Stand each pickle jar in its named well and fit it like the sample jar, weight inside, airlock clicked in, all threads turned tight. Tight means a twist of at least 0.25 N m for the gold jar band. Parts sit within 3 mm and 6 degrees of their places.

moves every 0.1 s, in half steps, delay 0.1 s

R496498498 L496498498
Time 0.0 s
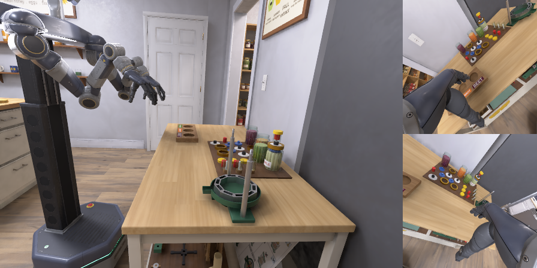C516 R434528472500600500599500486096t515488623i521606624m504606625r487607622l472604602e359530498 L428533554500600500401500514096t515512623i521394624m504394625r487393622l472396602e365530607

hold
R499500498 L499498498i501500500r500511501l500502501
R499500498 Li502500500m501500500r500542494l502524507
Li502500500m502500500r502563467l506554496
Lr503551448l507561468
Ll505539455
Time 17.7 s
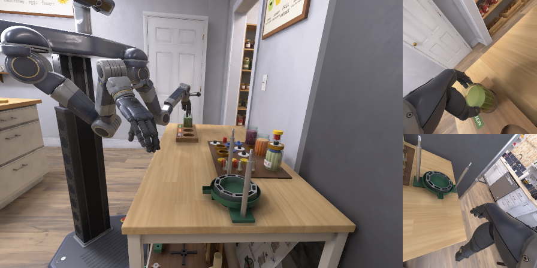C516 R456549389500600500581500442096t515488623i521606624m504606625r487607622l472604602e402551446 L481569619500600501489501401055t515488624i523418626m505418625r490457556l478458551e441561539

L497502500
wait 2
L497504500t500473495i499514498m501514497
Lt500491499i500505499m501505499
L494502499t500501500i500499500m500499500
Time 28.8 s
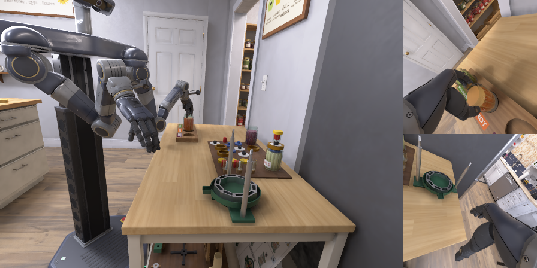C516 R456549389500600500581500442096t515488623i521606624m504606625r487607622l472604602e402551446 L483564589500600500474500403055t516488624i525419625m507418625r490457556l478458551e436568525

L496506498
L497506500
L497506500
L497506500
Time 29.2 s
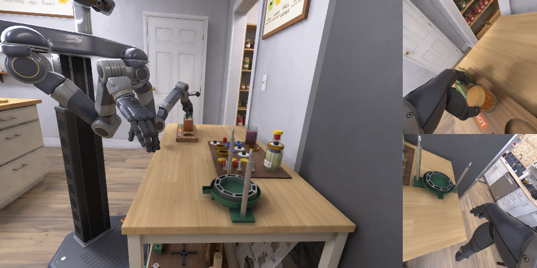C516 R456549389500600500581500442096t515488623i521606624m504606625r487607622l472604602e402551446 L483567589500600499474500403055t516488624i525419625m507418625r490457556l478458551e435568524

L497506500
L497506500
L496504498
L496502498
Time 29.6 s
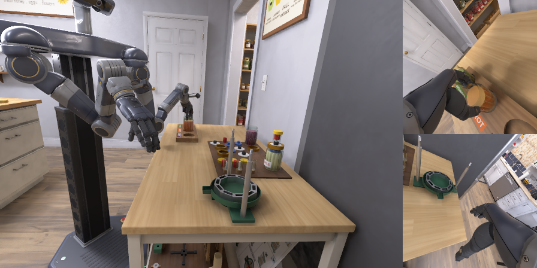C516 R456549389500600500581500442096t515488623i521606624m504606625r487607622l472604602e402551446 L483569589500600500474500403055t516488624i525419625m507418625r490457556l478458551e434569523

hold
hold
Lt502479497i498510499m499510498
Lt500498500i500501500m500501500
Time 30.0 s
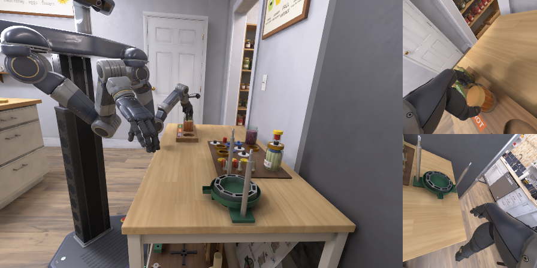C516 R456549389500600500581500442096t515488623i521606624m504606625r487607622l472604602e402551447 L483569589500600500474500403055t516489624i525419625m507418625r490457556l478458551e434569522

Lt500501500i500499500m500499500
L497498500t500502500i500498500m500497500
L497494500t500503500i500497500m500496500
L497488500t499508499i500493500m500493500r500501502l500501501
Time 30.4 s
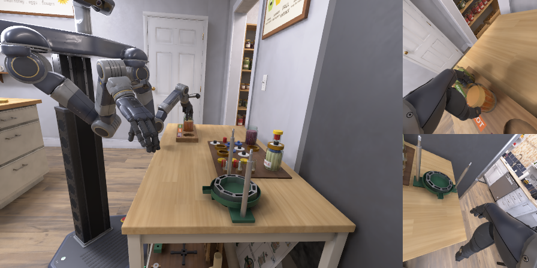C516 R456549389500600500581500442096t515488623i521606624m504606625r487607622l472604602e402551447 L483569589500600500474500403061t516491624i525416625m506415625r490457556l478458551e434569523

L497474500t499511499i499488500m500490500r500502504l500502504
L503460498500502500500t499508500i499493500m500494500r500503505l501503504
L531456485500510500500t499503501r500501506l501501505e526484528
L560462470500518500500e532482526
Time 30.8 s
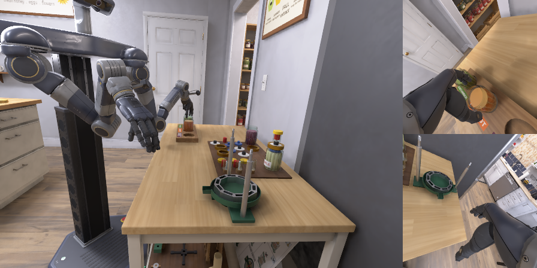C516 R456549389500600500581500442096t515488623i521606624m504606625r487607622l472604602e402551446 L486562588500600500471500404080t515501624i524406625m507407625r490460561l478461555e438566527

L579472462500522500500r500500504l500500503e536482518
L588482457500524500500t500499500
L592488457500526500500r500500502l500500502
L592492457500526500500
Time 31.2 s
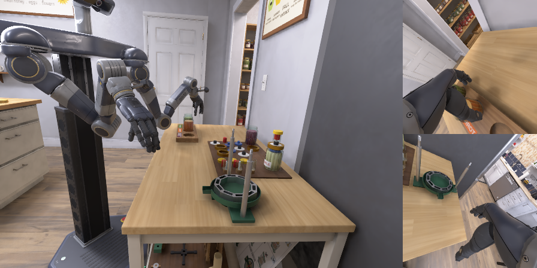C516 R456549389500600500581500442096t515488623i521606624m504606625r487607622l472604602e402551446 L506558579499600500454500411079t515500625i524407625m507407625r490460565l478461558e447562530

L591494455500526497500r500500501l501500501
L592496457500526497500
L592496457499526498500
L591496455500526500500e539474506
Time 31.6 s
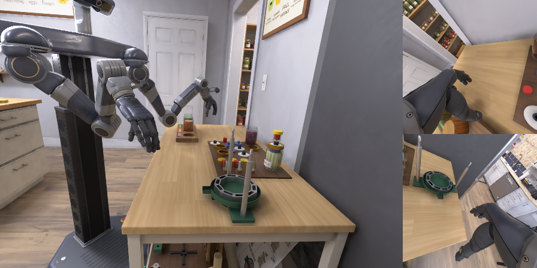C516 R456549389500600500581500442096t515488623i521606624m504606625r487607622l472604602e402551447 L527557569499600500437499422078t515500625i524407625m507407625r490460566l479461559e456557530

L591496455502528499500
L592496457500526497500
L592496457500526497500
L592496457500526497500
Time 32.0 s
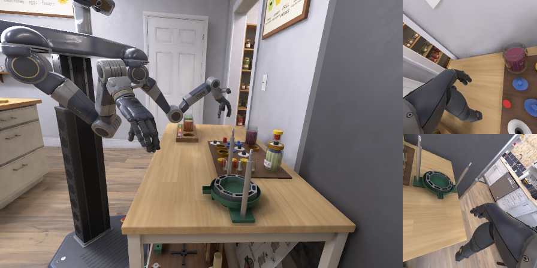C516 R456549389500600500581500442096t515488623i521606624m504606625r487607622l472604602e402551447 L548557559499600500423499437078t515500625i524407625m507407625r490460566l479461559e465550530

L591498458499526498500
L591500458499526498500
L592502457500526497500
L590504456500526497500
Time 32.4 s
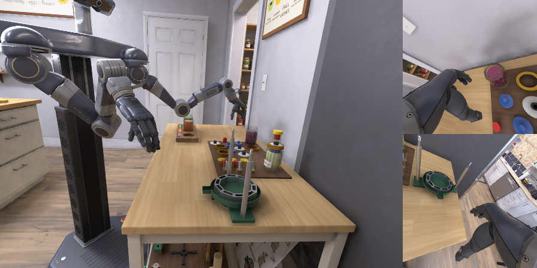C516 R456549389500600500581500442096t515488623i521606624m504606625r487607622l472604602e402551447 L570557550499600500411499454079t515500625i524407625m507407625r490460566l479461559e476539528

L582510459500524497500
L574516465500520497500
L551522478500514497500
L524520489500508497500
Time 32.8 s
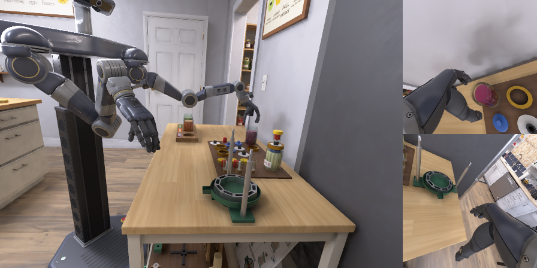C516 R456549389500600500581500442096t515488623i521606624m504606625r487607622l472604602e402551447 L586561542499600500405499468079t515500625i524407625m507407625r490460566l479461559e485525524

L506512495
hold
L496500501
hold
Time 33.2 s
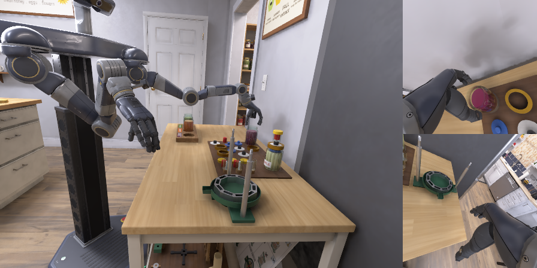C516 R456549389500600500581500442096t515488623i521606624m504606625r487607622l472604602e402551447 L587563541500600500405500469079t515500625i524407625m507407625r490460566l479461559e486524523

L496502501t500497500i500504500m500504500
L497516500t500496500i500505500m500505500
L498530501t500496500i500505500m500505500
L497530500t500496500i500505500m500505500
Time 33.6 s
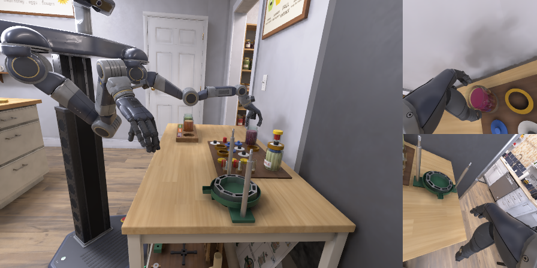C516 R456549389500600500581500442096t515488623i521606624m504606625r487607622l472604602e402551447 L588567541500600500405500469071t515497625i524411625m506411625r490460566l479461559e485525523

L496522501t500496500i500505500m500505500
Lt500496500i500505500m500505500
L496500501t500496500i500505500m500505500
Lt500496500i500505500m500505500
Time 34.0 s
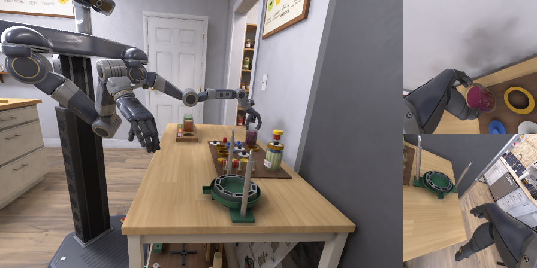C516 R456549389500600500581500442096t515488623i521606624m504606625r487607622l472604602e402551447 L588571542500600500405500469061t515493625i524417625m506417625r490460566l479461559e485525523

Lt500501500i500501500m500505500
L496498498t500500499m500501500
Lt501487499i499506499m500506499r500500499l500500499
Lt502472496i499513498m500511497r500500497l500500497
Lt502464494i499517498m499517496
Lr500500497
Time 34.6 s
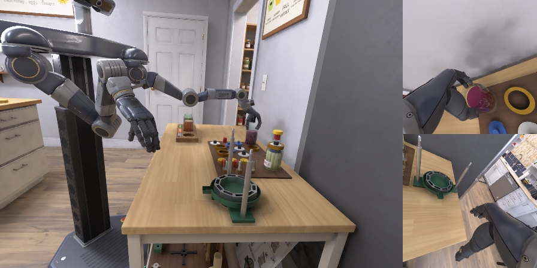C516 R456549389500600500581500442096t515488623i521606624m504606625r487607622l472604602e402551447 L588570542500600500405500469056t515490624i524420625m506419625r490460564l479461557e485526523

L496496498t503464492i498519497m500520495r500500497l501499498
L494484499t503464492l501499498
L493468500r500500497l501499498
L484446502499498498500r500500497l500500498
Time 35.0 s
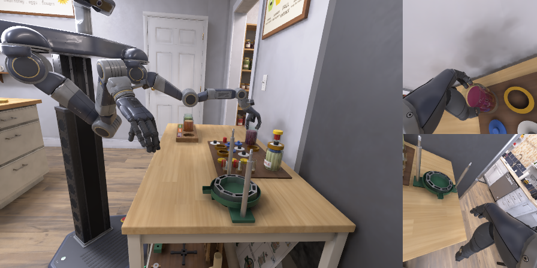C516 R456549389500600500581500442096t515488623i521606624m504606625r487607622l472604602e402551447 L587569542499600500405499469055t515489624i524420625m506420625r490460561l479460555e485526523

L466432505499496498500
L442434508500492500500r500499497l500500498
L424446511500490500500e465548521
L413464514500488500500
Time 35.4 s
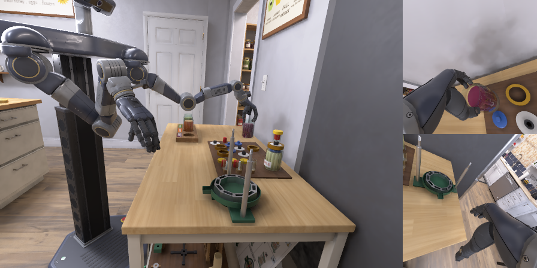C516 R456549389500600500581500442096t515488623i521606624m504606625r487607622l472604602e402551447 L576556543500600500407500464055t515489624i524420625m506420625r490459557l479460552e479535526

L409476515500486500500r500499499l500499499
L406486515500486500500
L406490515500486503500
L406496515500484503500r499499499
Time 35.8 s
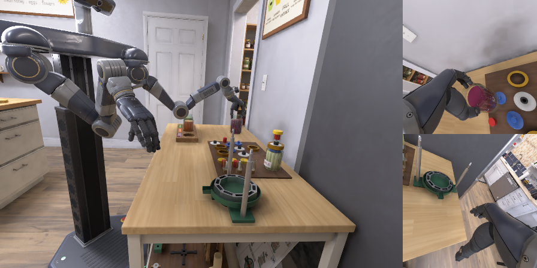C516 R456549389500600500581500442096t515488623i521606624m504606625r487607622l472604602e402551447 L556554547501600500411501454055t515489624i524420625m506420625r490458557l478459551e469548528

L407498516500484500500
L406500517498486501500
L406502517498486501500
L406502515501486502500
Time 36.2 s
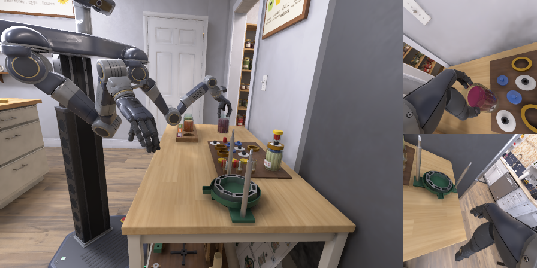C516 R456549389500600500581500442096t515488623i521606624m504606625r487607622l472604602e402551447 L536555550501600500417501444055t515489624i524420625m506420625r490458556l478459551e458557527

L406502515501486502500
L407502516498486501500
L407504516498486501500e451526494
L407504516501486502500e451524491
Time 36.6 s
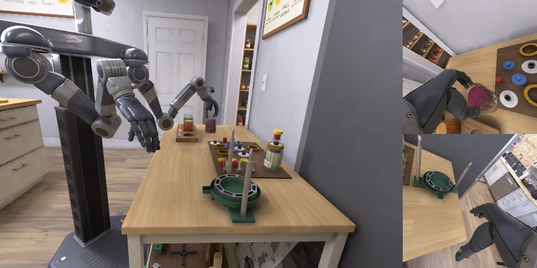C516 R456549389500600500581500442096t515488623i521606624m504606625r487607622l472604602e402551446 L516557554501600500424500435055t515489624i524420625m506420625r490458556l478459551e447564524

L407504516501486502500e451524484
L407506516498486501500e451522481
L411508514498486501500e452520478
L422508513501488502500e458516476
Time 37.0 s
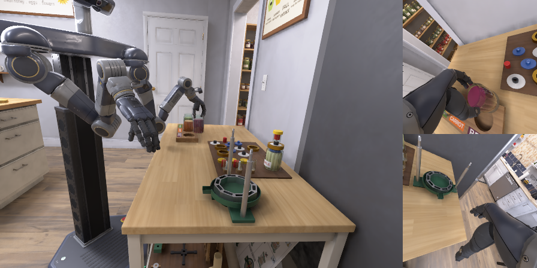C516 R456549389500600500581500442096t515488623i521606624m504606625r487607622l472604602e402551447 L496559557501600500431500427055t515489624i524420625m506420625r490458556l478459551e435569520

L438508511501490502500e466514481
L456508508500494500500t504464492r500499500
L471508504498496501500
L486502501
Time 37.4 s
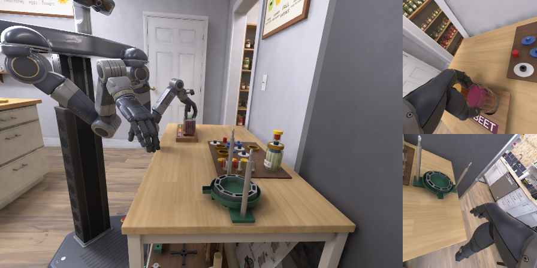C516 R456549389500600500581500442096t515488623i521606624m504606625r487607622l472604602e402551447 L486562559500600500435500424055t515490625i524420625m506420625r490457556l478459551e428571515

hold
hold
L497496500
hold
L495498504
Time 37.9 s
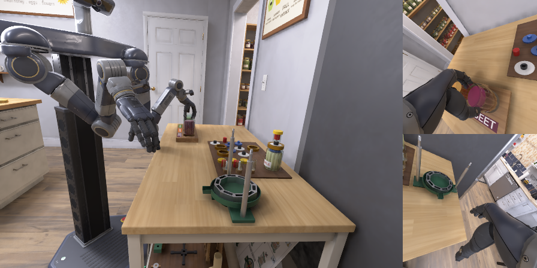C516 R456549389500600500581500442096t515488623i521606624m504606625r487607622l472604602e402551447 L486562559500600500436500424055t515490625i524420625m506420625r490457556l478459551e428572515

L493498508
L494500509
L495502506
L495506504
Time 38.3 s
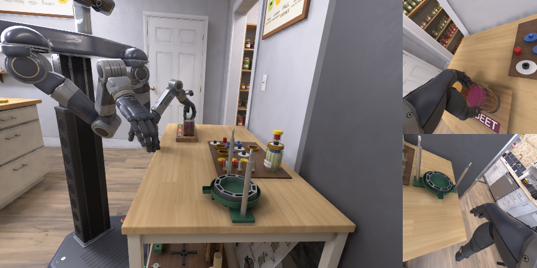C516 R456549389500600500581500442096t515488623i521606624m504606625r487607622l472604602e402551447 L485563561500600500435500424055t515490625i524420625m506420625r490457556l478459551e428572515

L496506501
L497506500
L497506500
L497506500
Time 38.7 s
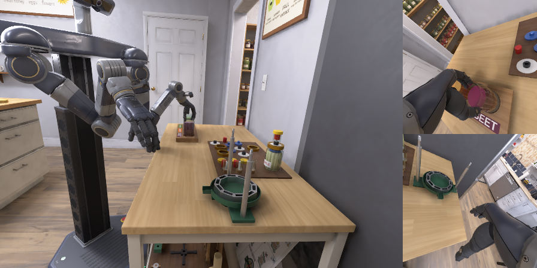C516 R456549389500600500581500442096t515488623i521606624m504606625r487607622l472604602e402551446 L485566561500600500436500424055t515490625i524420625m506420625r490457556l478459551e426572513

L497506500
L497506500
L496506498
L496506498
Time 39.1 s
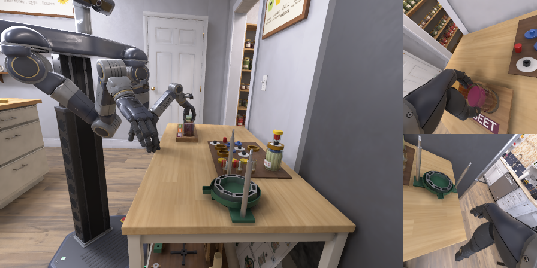C516 R456549389500600500581500442096t515488623i521606624m504606625r487607622l472604602e402551447 L485568561500600500436500424055t515490625i524420625m506420625r490457556l478459551e424572511

L497506500
L497504500
hold
L496504501
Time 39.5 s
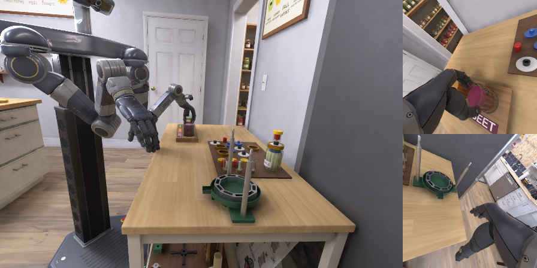C516 R456549389500600500581500442096t515488623i521606624m504606625r487607622l472604602e402551447 L485569561500600500435500424055t516490625i524420625m506420625r490457556l478459551e423573510

hold
L497496500500500500500
hold
hold
hold
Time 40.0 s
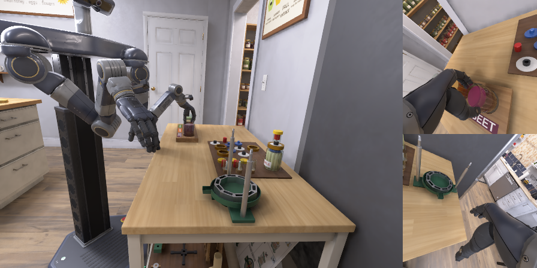C516 R456549389500600500581500442096t515488623i521606624m504606625r487607622l472604602e402551447 L485569561500600500435500424055t516490625i524420625m506420625r490457556l478459551e423573510

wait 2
L497498502t501474496i498514498m500513497
Lt500492500i499504500m500504500
L496496501t500501500i500499500m500499500
Lt500502500i500498500m500497500
L497492500t500503500i500497500m500496500
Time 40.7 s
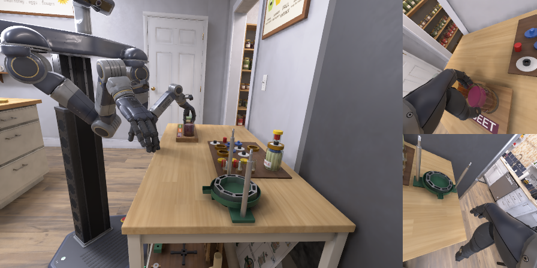C516 R456549389500600500581500442096t515488623i521606624m504606625r487607622l472604602e402551447 L485569561500600500435500424058t516492625i524418626m506419626r490457556l478459551e423573511

L497488500t500504500i500496500m500495500
L497478500t499506500i500493500m500493500r500500503l500501504
L497470500t499504500m500494500r500503506l500501503
L497470500t499501500r500501504l501502506
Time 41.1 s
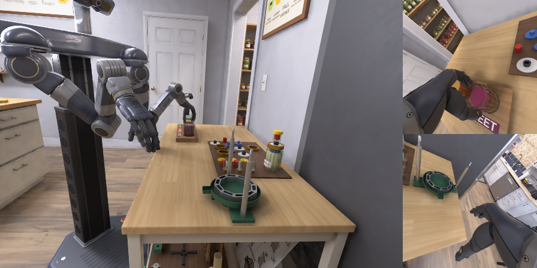C516 R456549389500600500581500442096t515488623i521606624m504606625r487607622l472604602e402551447 L485565561500600500436500424070t516497625i524412626m507413625r490457558l478459553e426572513

L497474500r500503504l501501504
L497484500t500498500r500502503l501501504
Lr500501503l500500502
Lr500500502l500500502
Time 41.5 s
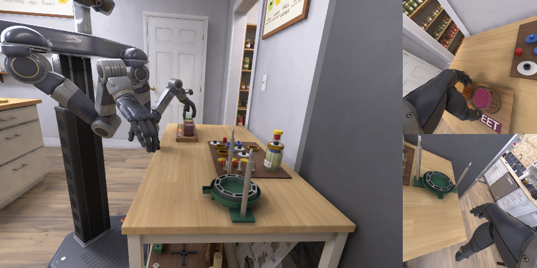C516 R456549389500600500581500442096t515488623i521606624m504606625r487607622l472604602e402551447 L485561561500600500435500424072t515497625i524410626m507410625r490461564l479461559e429571516

hold
L499498498r500499502
hold
L505494496t500493500i499508500m500508500
L517486490500502500500t500489500i499511500m500512500
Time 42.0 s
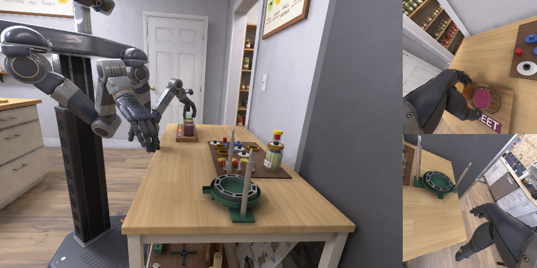C516 R456549389500600500581500442096t515488623i521606624m504606625r487607622l472604602e402551447 L486561561500600500435500424068t515495625i524412626m507412626r490460566l478461560e430571516

L541490477500508500500t500490500i500511500m500512500
L565506464500512500500t500490500i500512500m500512500
L580520456500516500500t500491500i500511500m500511500
L586530454499516498500t499491500i500506500m500506500
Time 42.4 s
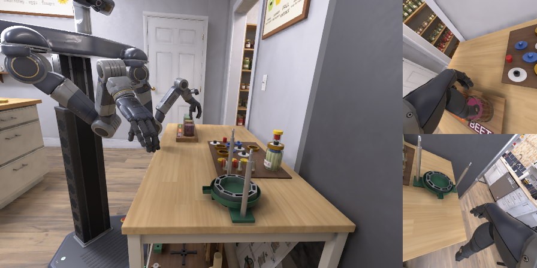C516 R456549389500600500581500442096t515488623i521606624m504606625r487607622l472604602e402551447 L499562554499600500429500429039t515482625i524428626m507428626r490459566l478461560e435570518

L588534455499516498500t500499499i500503499m500502499
L587536453500516497500t501488497i499508498m500508497r500500498l500500498
L587538453500516497500t500498500i500501500m500501500r500501500l501500500e521492505
L587540453500516497500t501488498i500505499m500505499r500500498l501500499
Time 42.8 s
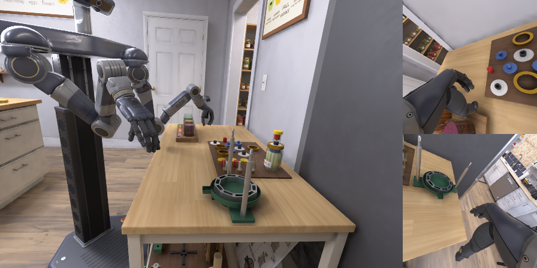C516 R456549389500600500581500442096t515488623i521606624m504606625r487607622l472604602e402551447 L519570543499600500421500439023t516473623i523435624m507435624r490460565l479461559e439569518

L587540456499516498500t499502501i501497501m500497501r500500501l500500501
L587540453499516498500m500498501
L582542457500516497500i500497501
L576542459500514497500
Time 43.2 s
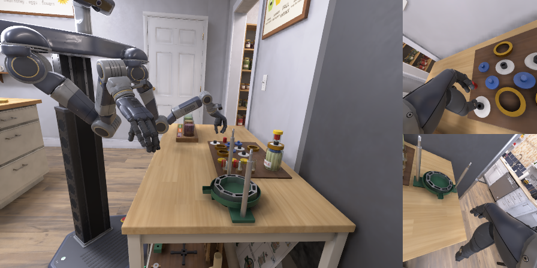C516 R456549389500600500581500442096t515488623i521606624m504606625r487607622l472604602e402551447 L539580533499600500414499449027t515474624i524432625m507432625r490460566l478461560e447565518

L561536468500512497500
L539528479500508497500
L519516489
L505506496
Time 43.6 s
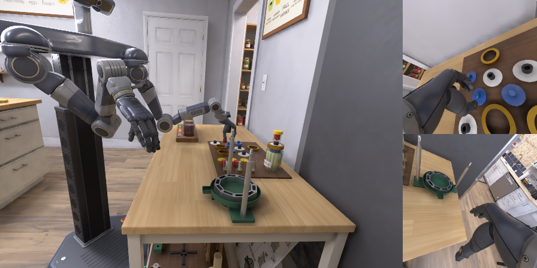C516 R456549389500600500581500442096t515488623i521606624m504606625r487607622l472604602e402551447 L549587528500600500411500454028t515475624i524432625m507432625r490460566l478461560e452563518

hold
hold
hold
L498512501t500495500i500505500m500505500
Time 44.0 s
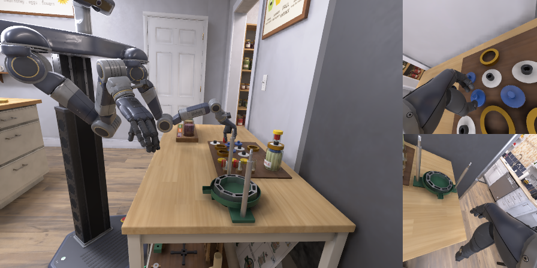C516 R456549389500600500581500442096t515488623i521606624m504606625r487607622l472604602e402551447 L549587528500600500411500454028t515475624i524432625m507432625r490460566l478461560e452563518

L500524503
L497522502i500506500m500505500
L497514502t500496500i500506500m500506500
L497506500i500506500m500505500
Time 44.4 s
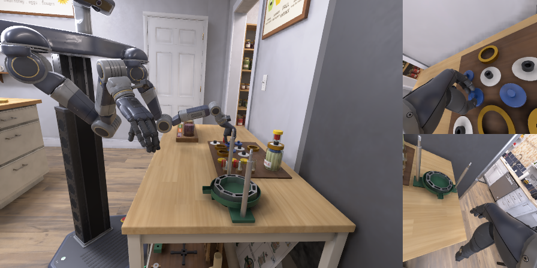C516 R456549389500600500581500442096t515488623i521606624m504606625r487607622l472604602e402551447 L549592529500600500411500454016t515469624i524438626m507438626r490460566l478461560e450564517

Lt500496500i500506500m500506500
Lt500496500i500506500m500506500
Lt500501500i500501500m500506500
Lt500496499i499503499m500502499
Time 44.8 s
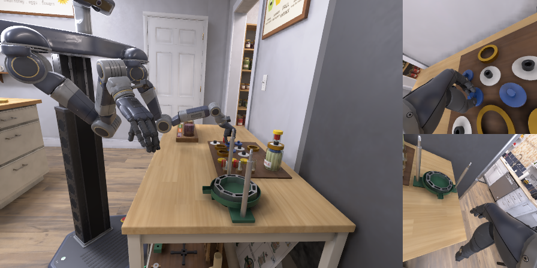C516 R456549389500600500581500442096t515488623i521606624m504606625r487607622l472604602e402551447 L549592529500600500411500454010t515468625i524443626m507444626r490460566l478461560e450564517

L497496500t501490497i499505498m499502497r500500498l501500498
L497480502t501488497r500500497
L495460506500498500500m499503498l501500497
L484440519500492500500i499506498m500504499r500500497e512490513
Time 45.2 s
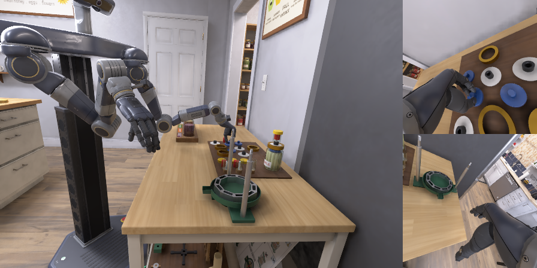C516 R456549389500600500581500442096t515488623i521606624m504606625r487607622l472604602e402551447 L549588529500600500411500454008t515466624i524443626m506444625r490460564l479461558e451564518

L472430533500482500500i498507498m500505499r500500497l501500497e510492517
L460432550500474500500t502490497r500500497
L449442562500468500500t502488496i498508497m500505498r500500497l500500498
L445454568500466500500t502487496i498509497r500500497l500500498
